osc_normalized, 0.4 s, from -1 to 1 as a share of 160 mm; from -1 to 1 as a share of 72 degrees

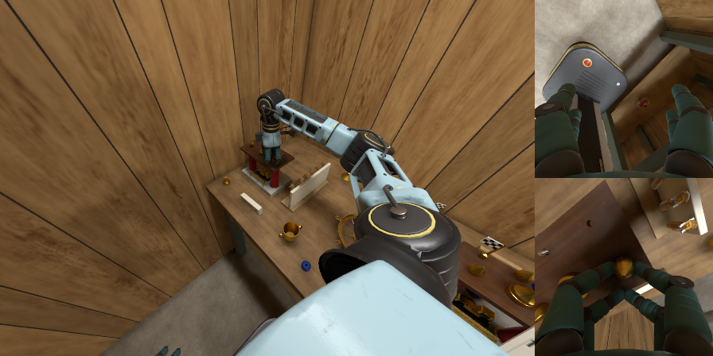R 508 -428 934, 0 0 -100, -86 50 0, 17, tips 19 -17 131, 19 17 130, -19 6 127, -19 -6 127. L 239 170 709, 11 -37 -92, 67 -65 34, 112, tips 19 66 131, 19 -66 131, -19 -66 131, -19 66 131. Base. Head -42 45. Camera 112 -56 1374, 53 -47 -71, -67 -74 0

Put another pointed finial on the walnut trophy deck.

[-0.018, 0.009, 0.005, -0.001, 0.003, 0.111, 0.93, 0.001, -0.082, 0.027, 0.000, 0.117, 0.053, 0.000, 0.049, 0.020, 0.000, -0.035, 0.018, 0.000, 0.000, 0.000, 0.000, 0.000, 0.000, -1.00, 0.000, 0.000, 0.000, 0.000, 0.000, 0.000, 0.000, 0.000, 0.000, 0.000, 0.000, 0.000, 0.000, 0.000, 0.000, 0.000, 0.000]
